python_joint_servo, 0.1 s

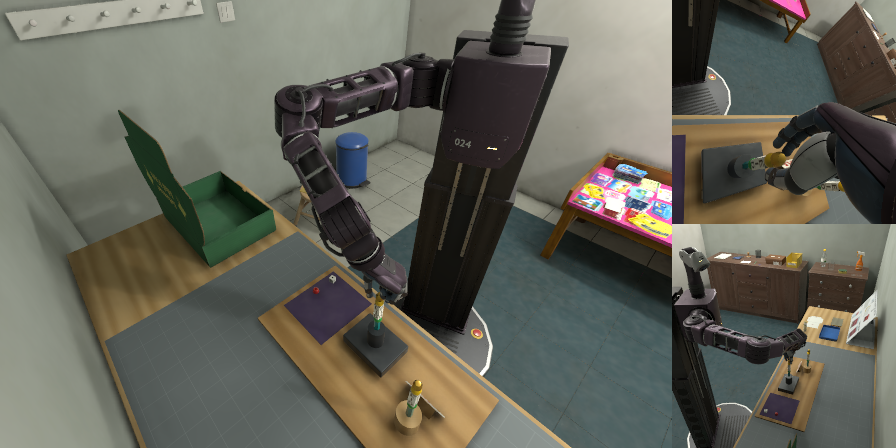R joints 92 36 -108 90 118 -62 -71, 471 -84 201, 7 -16 -98, -41 90 -18, 22, tips 12 22 104, 20 57 105, 5 56 105, -8 34 56, -18 33 50. Torso joints 760. Base. Camera 864 35 727, -67 -36 -65, -45 89 -2
arm.servo_j([1.602, 0.620, -1.892, 1.564, 2.062, -1.077, -1.247])
arm.gripper.move(0.022)
arm.move_thumb(0.012, 0.022, 0.104)
arm.move_index(0.020, 0.057, 0.105)
arm.move_middle(0.005, 0.056, 0.105)
arm.move_ring(-0.008, 0.034, 0.056)
arm.move_little(-0.018, 0.033, 0.050)
torso.move(0.760)
base.move(0.000, 0.000, 0.000)

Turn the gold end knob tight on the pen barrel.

arm.servo_j([1.585, 0.518, -1.869, 1.435, 2.108, -1.321, -1.711])
arm.move_thumb(0.012, 0.022, 0.105)
arm.move_middle(0.005, 0.057, 0.105)
arm.move_ring(-0.008, 0.033, 0.055)
